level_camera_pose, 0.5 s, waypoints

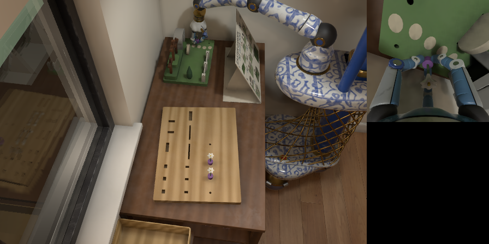R 36 1260 1561, -6 100 4, -98 -7 16, 19, tips 0 -17 146, 14 8 147, -16 10 146. Base. Camera 1299, -3 79 61, 100 4 0
R509815640494600504402493516019t500500500i500500500m500500500 B500500500

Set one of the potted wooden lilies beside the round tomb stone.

R509815640494600504402493516040t500489501i511506500m492505501
